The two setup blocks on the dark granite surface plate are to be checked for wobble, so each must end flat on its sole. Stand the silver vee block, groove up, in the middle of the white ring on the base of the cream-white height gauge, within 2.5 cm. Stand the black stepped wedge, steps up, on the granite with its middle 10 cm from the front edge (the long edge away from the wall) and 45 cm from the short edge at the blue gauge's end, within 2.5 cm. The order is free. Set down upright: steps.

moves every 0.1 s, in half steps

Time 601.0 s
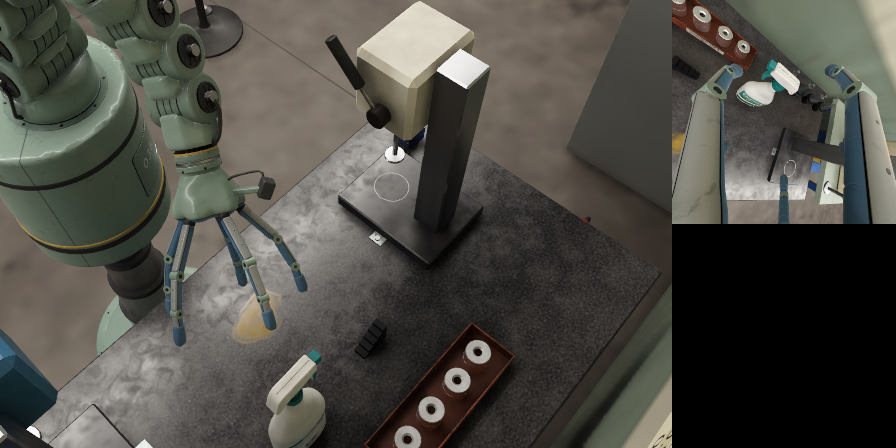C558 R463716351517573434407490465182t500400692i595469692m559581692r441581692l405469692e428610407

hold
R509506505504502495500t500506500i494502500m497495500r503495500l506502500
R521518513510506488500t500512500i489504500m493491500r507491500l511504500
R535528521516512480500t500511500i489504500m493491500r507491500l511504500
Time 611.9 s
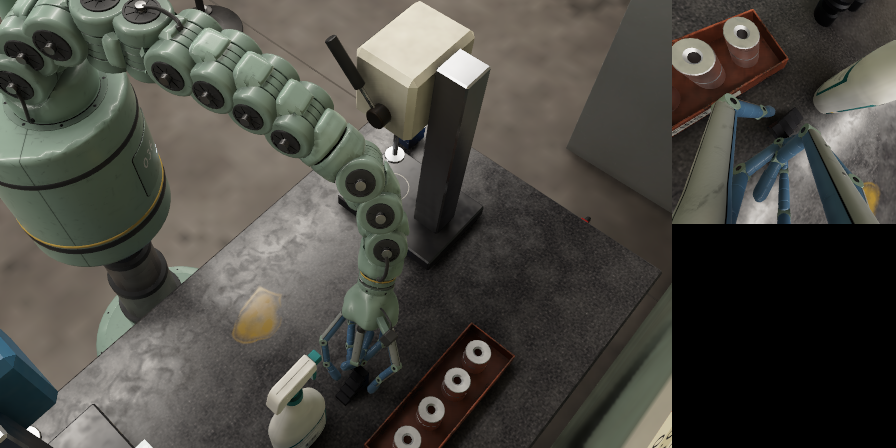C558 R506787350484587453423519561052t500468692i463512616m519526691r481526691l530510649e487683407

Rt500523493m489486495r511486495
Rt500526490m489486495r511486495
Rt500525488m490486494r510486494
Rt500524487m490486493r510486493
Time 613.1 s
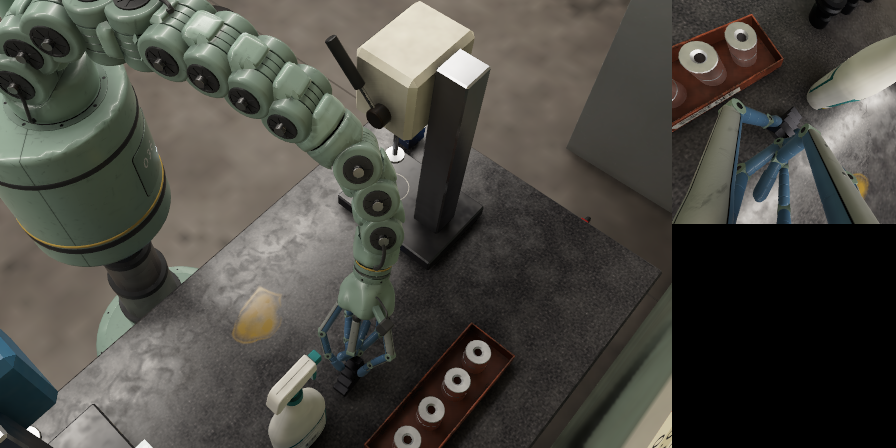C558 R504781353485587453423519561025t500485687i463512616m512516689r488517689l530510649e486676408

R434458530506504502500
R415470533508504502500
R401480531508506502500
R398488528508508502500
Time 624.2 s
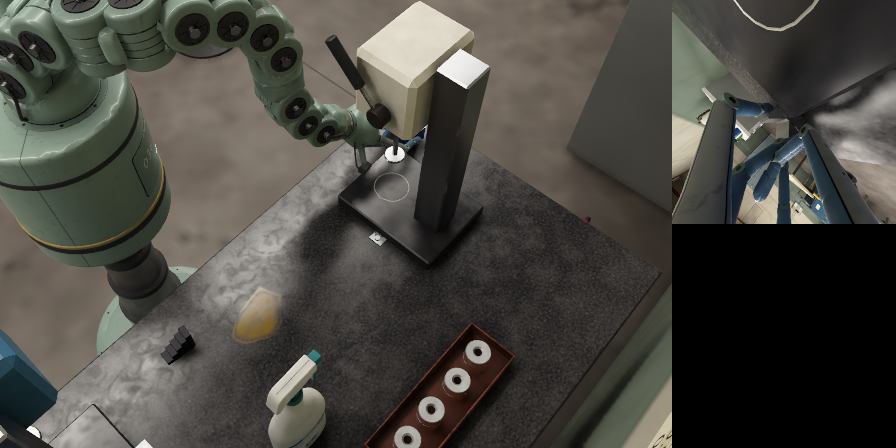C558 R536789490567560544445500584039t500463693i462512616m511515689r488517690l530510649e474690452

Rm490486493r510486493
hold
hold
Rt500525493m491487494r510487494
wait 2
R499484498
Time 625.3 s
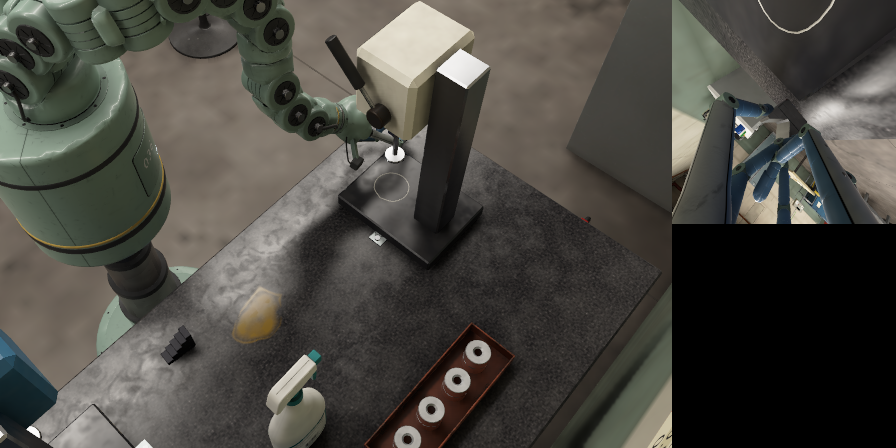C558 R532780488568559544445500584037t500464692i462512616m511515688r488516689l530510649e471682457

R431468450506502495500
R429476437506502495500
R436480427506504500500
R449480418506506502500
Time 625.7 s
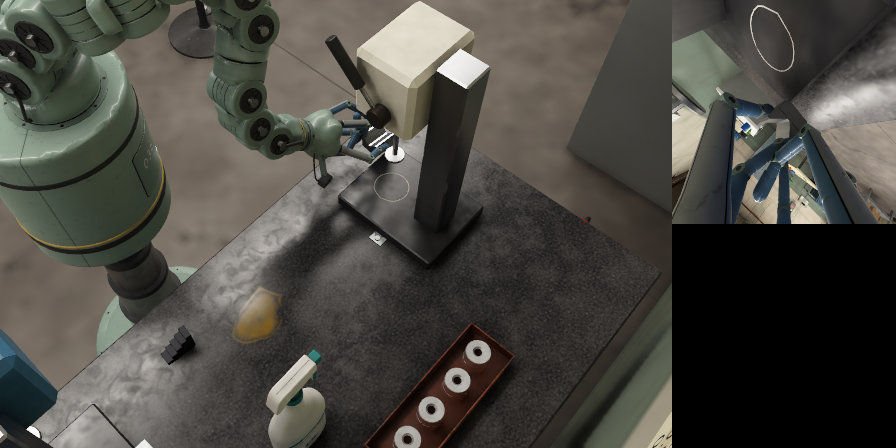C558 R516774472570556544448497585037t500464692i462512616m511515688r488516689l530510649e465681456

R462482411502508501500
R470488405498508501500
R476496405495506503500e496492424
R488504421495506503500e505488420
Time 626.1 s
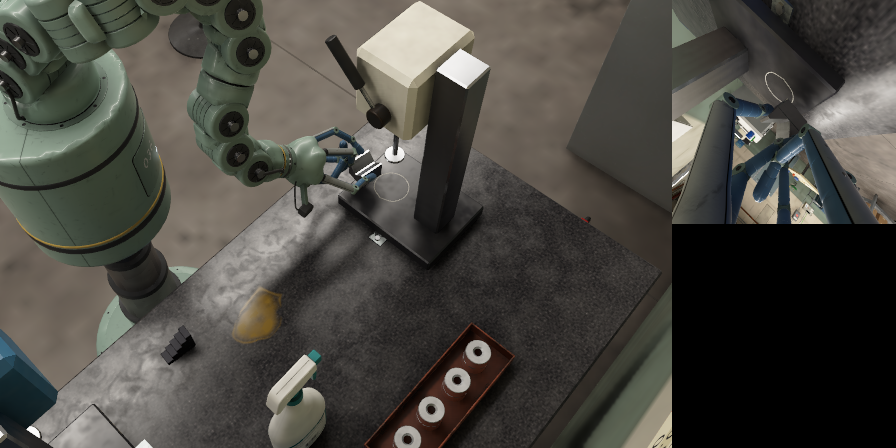C558 R511773452571559540452498588037t500464692i462512616m511515688r488516689l530510649e463679443

R503510440493506502500
R515510471
R521508494
R513504500
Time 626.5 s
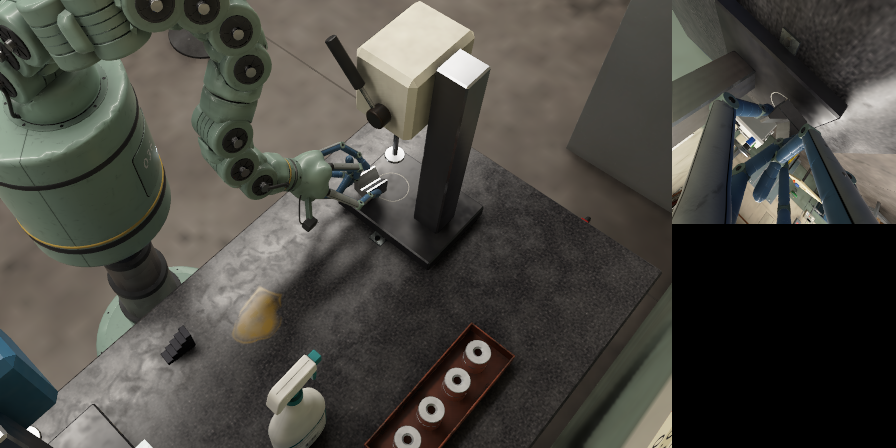C558 R514775447571560537454500589037t500464692i462512616m511515688r488517689l530510649e464679434

hold
hold
hold
R509502505
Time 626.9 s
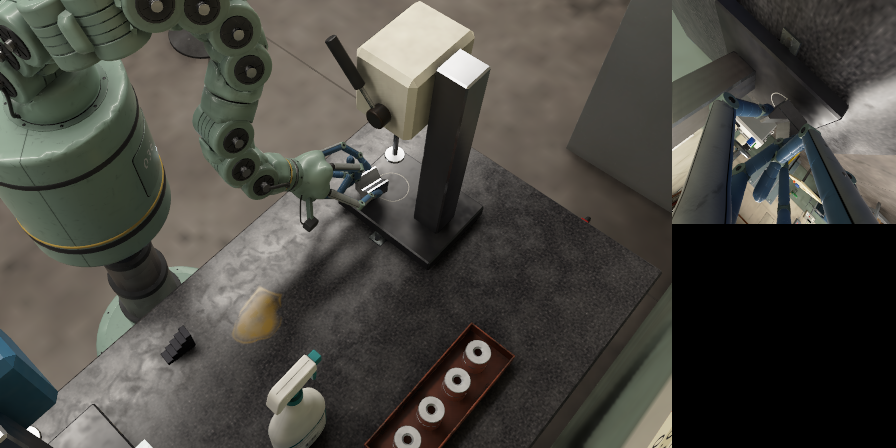C558 R514776447571560537454500589037t500464692i462512616m511515688r488516689l530510649e464679434

R518506510
R533514516
R542522519
R533518516
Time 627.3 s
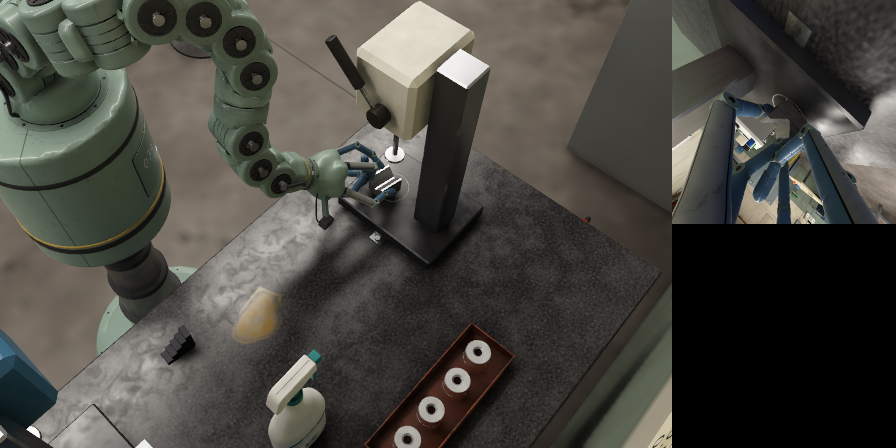C558 R522780451571560537454500589037t500464692i462512616m511515688r488516689l530510649e466681433

R516510509
R505506504
R505504504
R506502502
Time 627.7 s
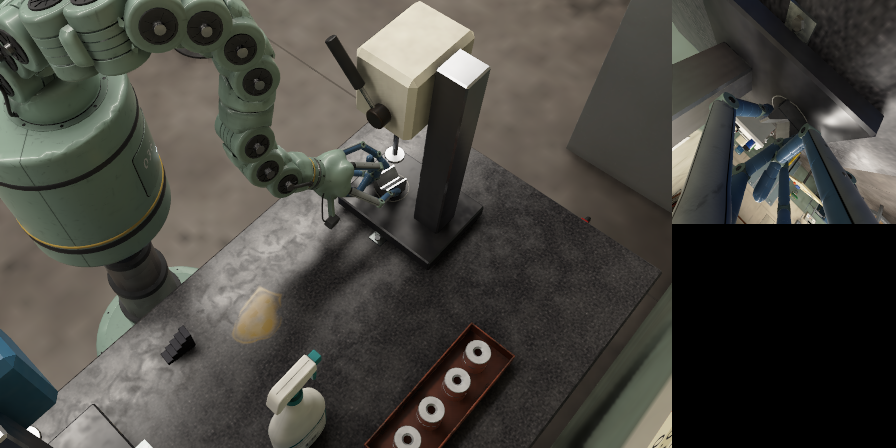C558 R524781452571560537454500589037t500464692i462512616m511515688r488517689l530510649e467682433

hold
hold
Rt500492500m506508500r494508500
Rt500484500m504506498r495507499
Rt500484500m504506498r496506498
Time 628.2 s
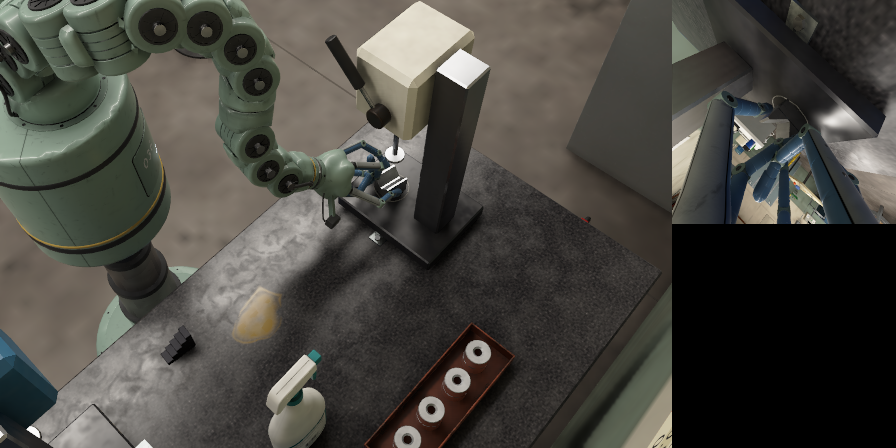C558 R524781452571560537454500589048t500459692i462512616m513519688r485521689l530510649e467683433

R500502500t500487500m507509501r494508500
Rt500500499m505507503r497504502
Rt500505499m503504503r498502503
Rt500506500m500500503
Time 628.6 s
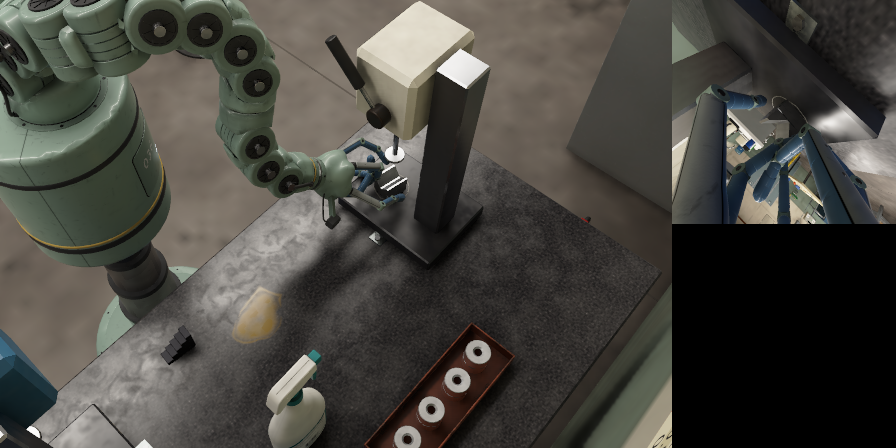C558 R524781452571560537454500589065t500450691i462512616m519527689r480527690l530510649e467683432

Rr501499501
hold
Rt500501500m500500501
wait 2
R485494493m501501501
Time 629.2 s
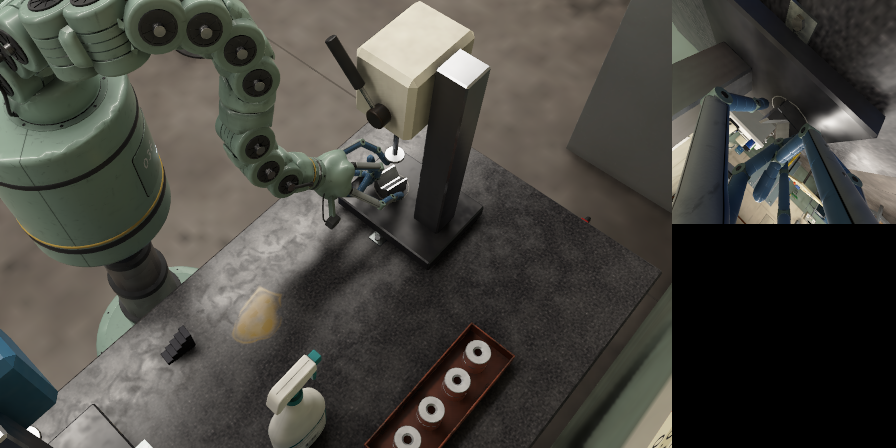C558 R524781452571560537454500589061t500454692i462512616m518525692r481526691l530510649e467683432

R469486486m501502501
R452480477m500501500
R441474474
R436466470
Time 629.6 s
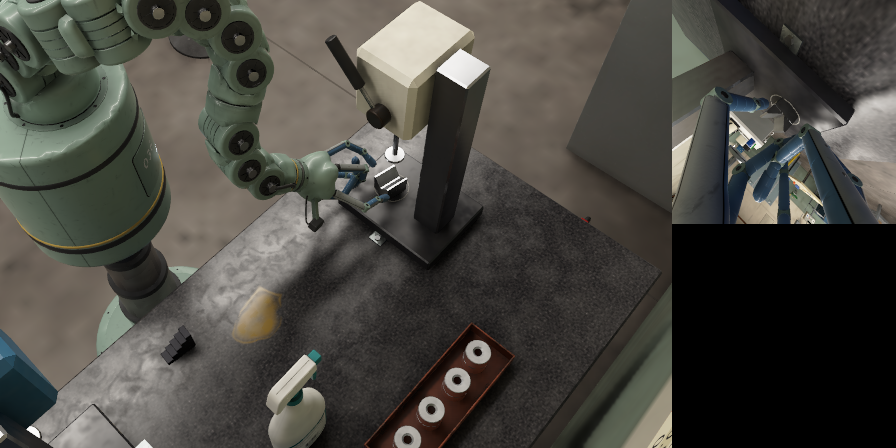C558 R515777447571560536454500589061t500454692i462512616m519527692r481526691l530510649e464680434

R434462468500500500500
R442462470e485480479
R455468476e489480474
R468478482e493484469
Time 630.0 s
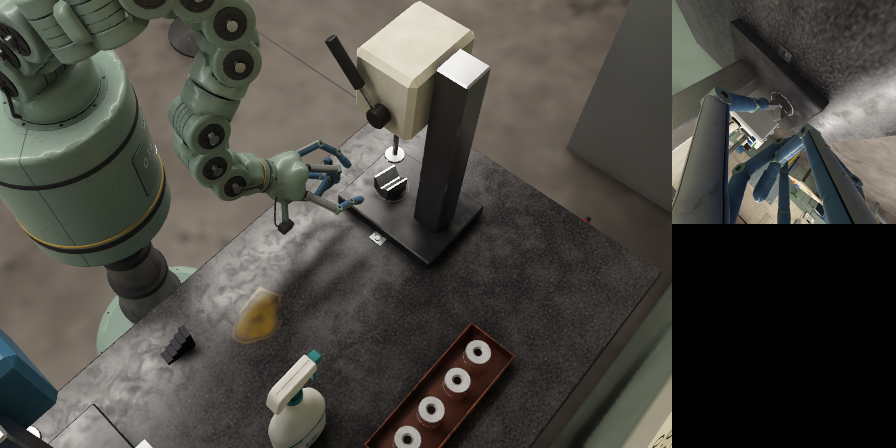C558 R503769441571560536455501589061t500454692i462512616m519526692r481526691l530510649e461675432

R478484489
R487490494e499486475
hold
hold
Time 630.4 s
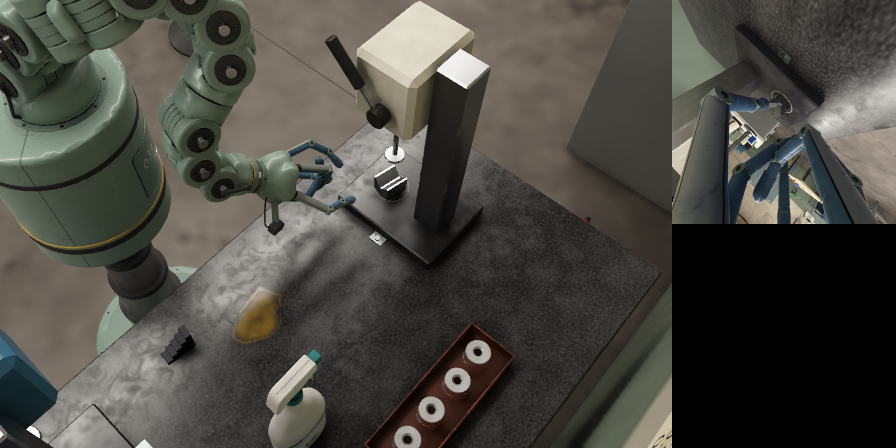C558 R500766439571560536455501589061t500454692i462512616m519526692r481526691l530510649e461673428

hold
hold
hold
hold
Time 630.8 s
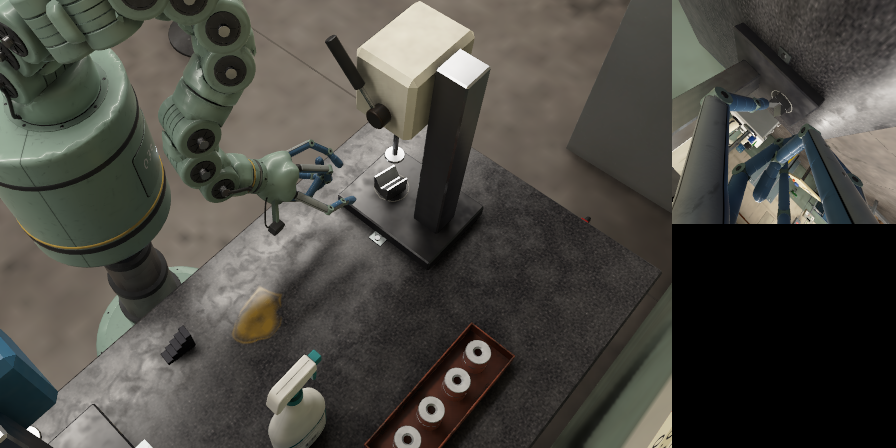C558 R500766439571560536454500589061t500454692i462512616m519526692r481526691l530510649e461673427

hold
hold
hold
hold
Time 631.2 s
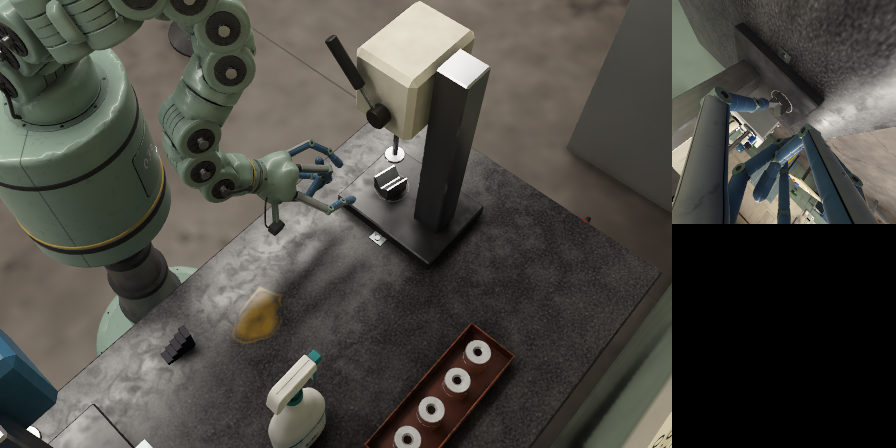C558 R500766439571560536454500589061t500454692i462512616m519526692r481526691l530510649e461673427

done
